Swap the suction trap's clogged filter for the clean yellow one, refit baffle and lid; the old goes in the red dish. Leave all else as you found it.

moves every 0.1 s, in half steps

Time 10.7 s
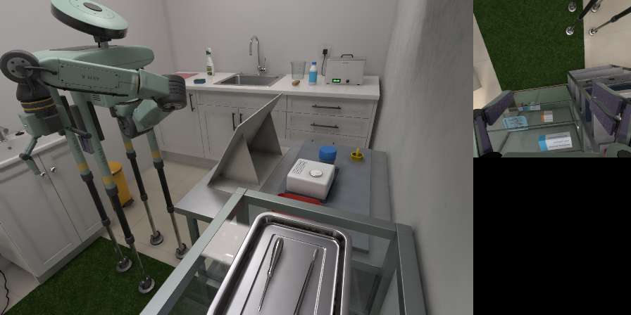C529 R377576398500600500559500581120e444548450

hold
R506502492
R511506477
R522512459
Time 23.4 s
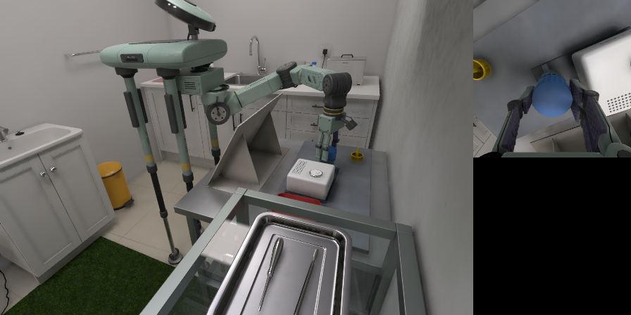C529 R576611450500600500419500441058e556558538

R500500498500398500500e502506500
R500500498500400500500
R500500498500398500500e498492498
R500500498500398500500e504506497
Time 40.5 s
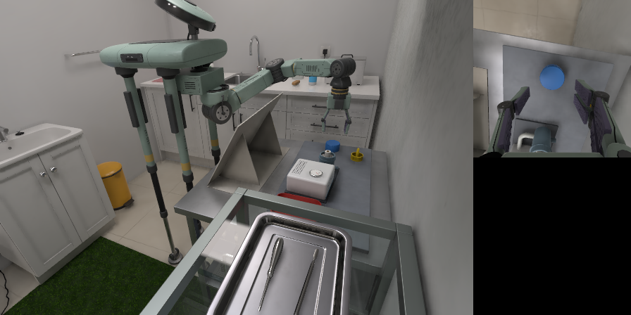C529 R597604493501600500595500469076e548557567

R460468424500500502460
R454492413500500502462
R452502409
R452504411
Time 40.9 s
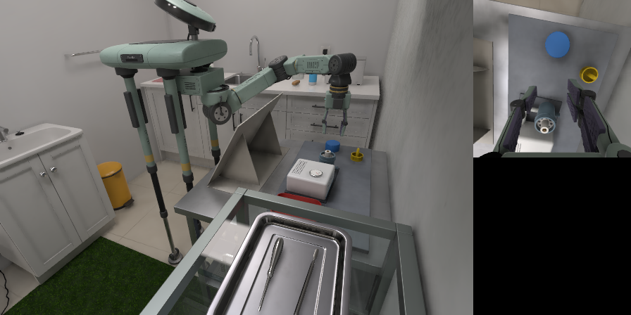C529 R588601474500600500595500469048e551553555

R453504409
R454504413
R460504424
R470502442e508504454
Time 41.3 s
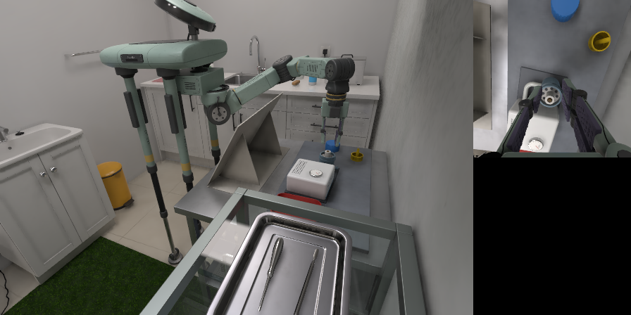C529 R579601457500600500595500469034e553551541

R482500465
R491500483
hold
hold
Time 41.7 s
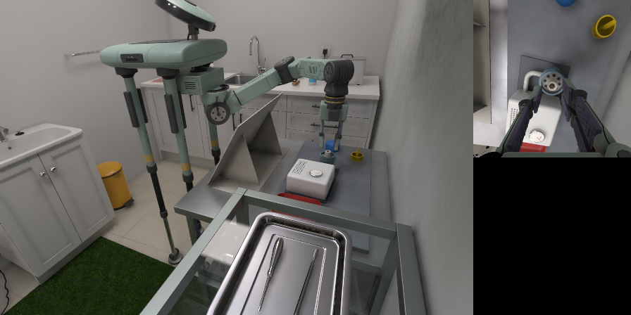C529 R576601450500600500595500469034e554552537

hold
hold
R500516500500502500494
R500528500
R500532502
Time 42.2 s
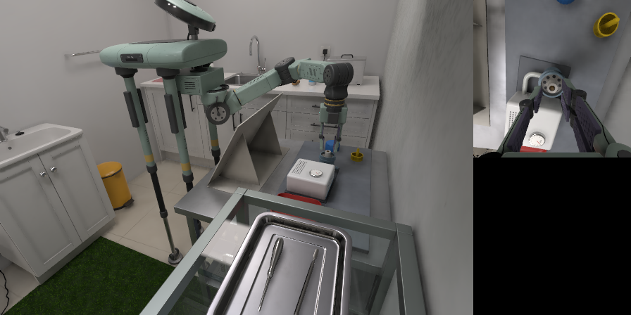C529 R576605450500600500595500468030e554553537

R500528500
R500516500
hold
hold
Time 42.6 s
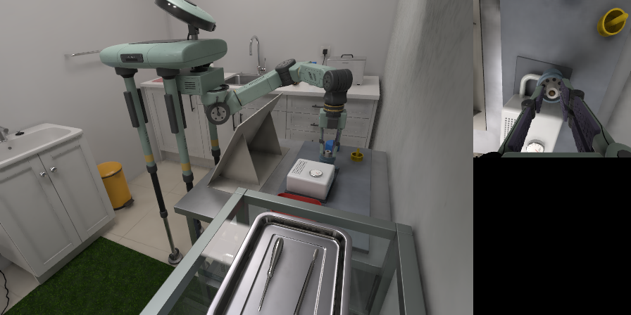C529 R576608450500600500595500468028e555555538

R500500500500500500472
hold
hold
hold
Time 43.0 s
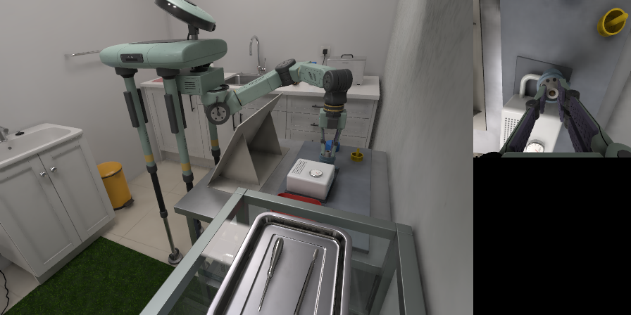C529 R576608450500600500595500468018e555555538

hold
hold
hold
hold
R500482500
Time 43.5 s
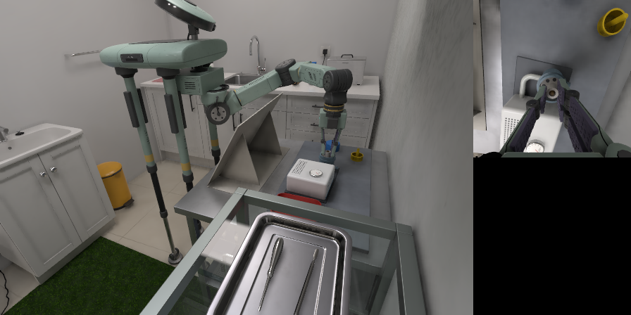C529 R576608450500600500595500468017e555555538

R500462500
R500450502
R503448506
R517462525
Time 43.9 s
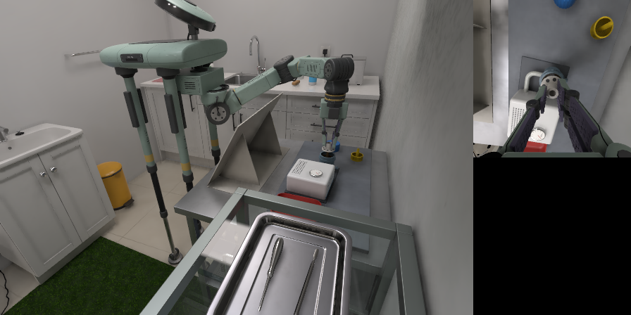C529 R576598451500600500595500468017e553551537

R531478547
R543496570
R551514580
R545544571
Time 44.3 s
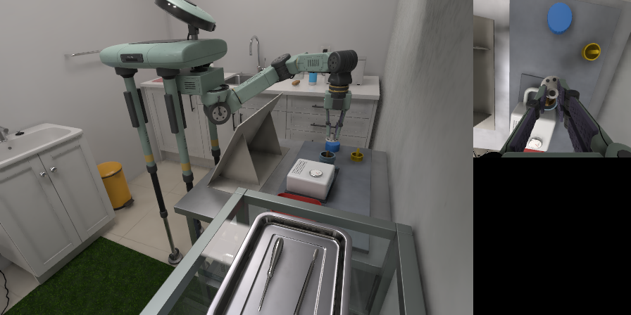C529 R584597465500600500595500468017e552551548

R534574553e508542547
R517590526e513546528
R505592507e513544516
R500578500
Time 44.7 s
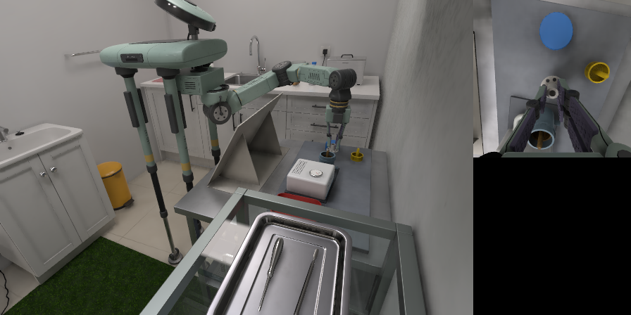C529 R589615472499600500595501468017e554560555

R500554500
R498534500
R500518500
R500508500
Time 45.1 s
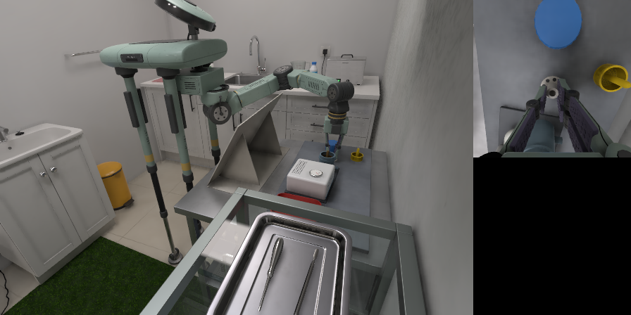C529 R589624472500600500595500468017e555564556

R500502500500500500514
hold
hold
hold
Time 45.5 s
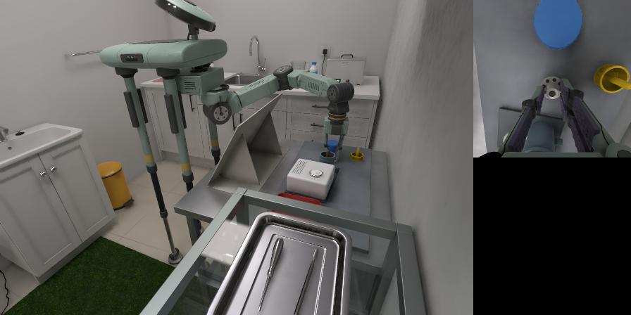C529 R589624472500600500595500468031e555564556

hold
hold
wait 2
R500484500
R500464500
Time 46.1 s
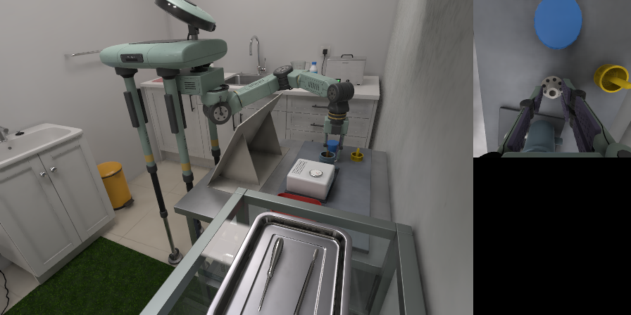C529 R589623472500600500595500468032e555564556

R500442500
R500426498
R491420485
R480422469500500500494
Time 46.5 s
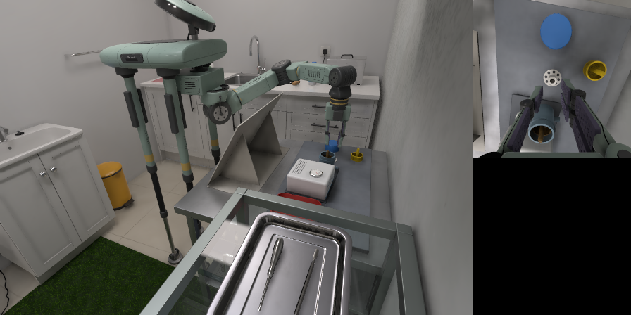C529 R588608471500600500595500468032e553556554

R466448447
R457478430
R455498427
R460504436
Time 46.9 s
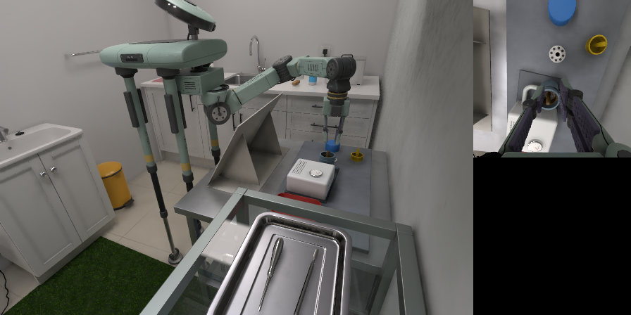C529 R580601457500600500595500468026e553552542

R469502451
R480502467
R491502483
hold
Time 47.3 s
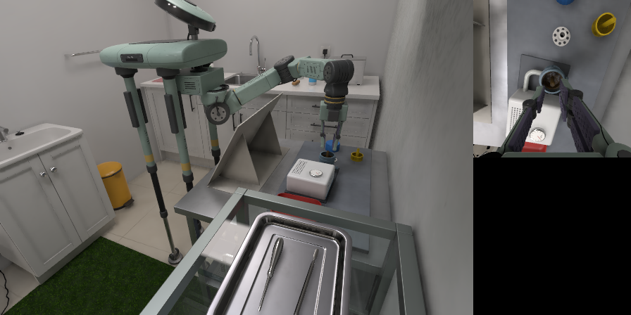C529 R575601449500600500595500468026e553551536

hold
R500514500500500500494
R500528500e507518507
R500534500
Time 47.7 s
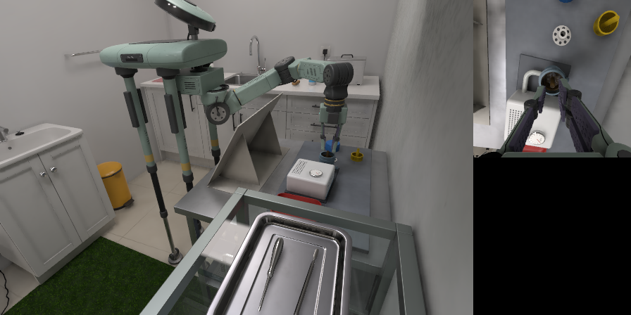C529 R575604449500600500595500469020e554553536

R500528500
R500516500
hold
hold
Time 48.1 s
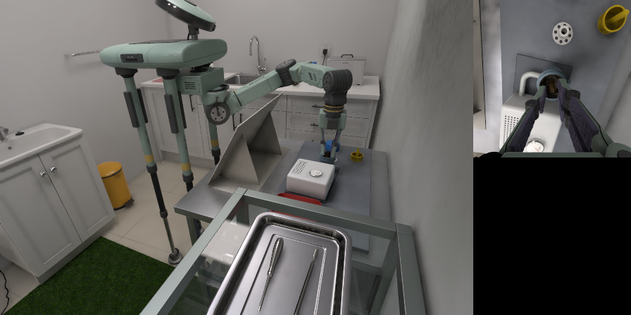C529 R575608449500600500595500469019e555555537

R500500500500500500480
hold
hold
hold
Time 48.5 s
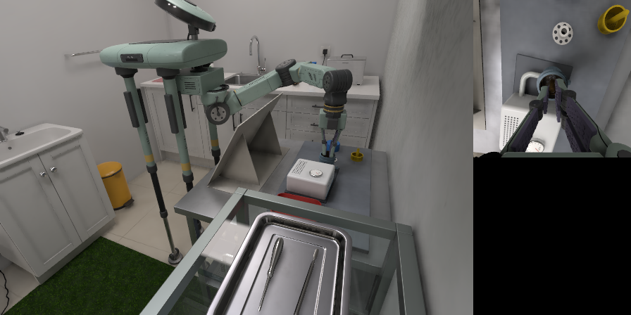C529 R575608449500600500595500469010e555555537

hold
hold
hold
hold
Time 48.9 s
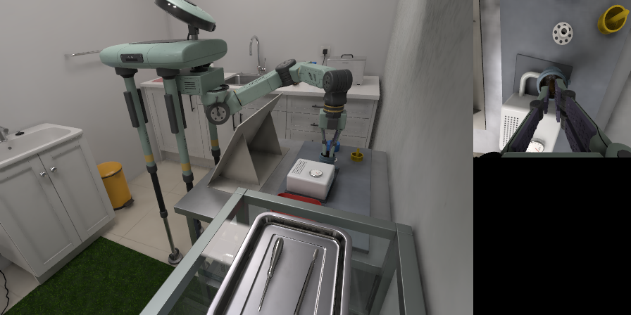C529 R575608449500600500595500468009e555555537

R500480500
R500458500
R500442500
R500438500
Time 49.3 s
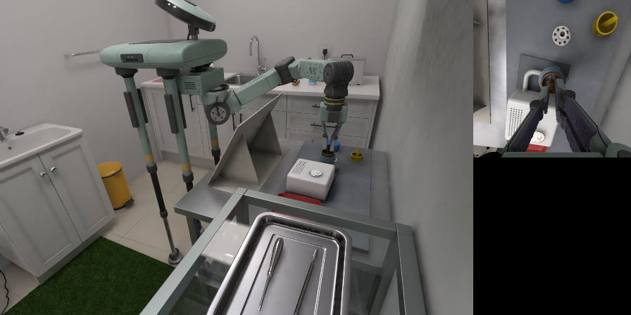C529 R575600449500600500595500468009e554551536

R500444500
R498458500
R500476500
hold
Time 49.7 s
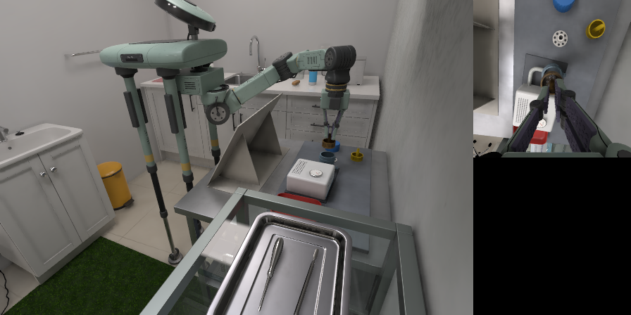C529 R575591449500600500595500468009e552547535

R500500500
hold
hold
R497500494
R490502479
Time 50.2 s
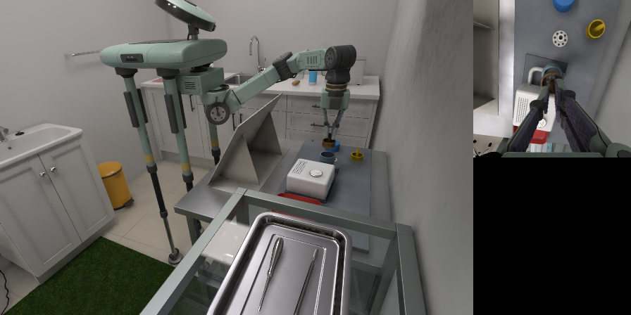C529 R575591449500600500595500469009e552547534

R481504461500504500500
R469504440500506502500
R458504424500506502500
R446506410500508500500e485492417
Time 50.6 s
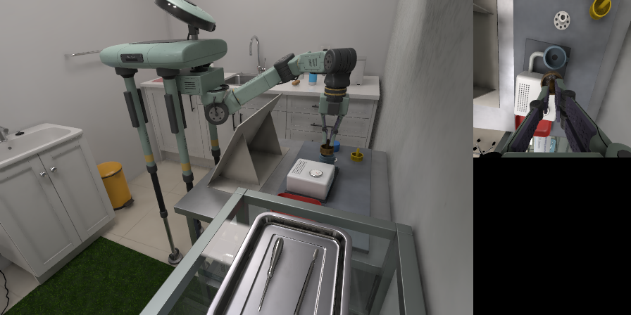C529 R570592439499600501594502466009e552548523

R437506406500508500500e477488415
R426502401500508500500e470490410
R422502404498510498500e466492413
R419500409498510498500e461492417
